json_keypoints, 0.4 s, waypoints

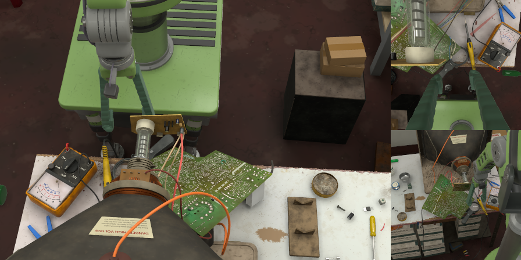R 592 49 174, 2 1 -100, 15 -99 -1, 70. Camera 1283 237 1255, -53 -3 -85, -6 100 0
{"arm": {"points": [590.3, 47.6, 294.3, 585.6, 93.5, 174.7, 599.1, 4.5, 173.9]}}

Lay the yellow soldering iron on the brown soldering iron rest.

{"arm": {"points": [589.0, -25.6, 222.6, 586.1, 5.7, 102.7, 600.0, -54.7, 102.7]}}
